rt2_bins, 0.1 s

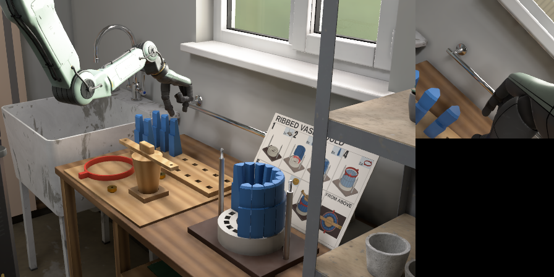R 735 36 224, 4 -10 -99, 98 -21 6, 22, tips 20 28 148, 20 85 150, 8 52 89, -13 48 79. Camera -701 -1155 814, 75 56 -35, 59 -80 0

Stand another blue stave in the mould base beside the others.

0 135 137 125 129 128 125 206 128 128 128 128 128 128 128 128 128 128 128 128
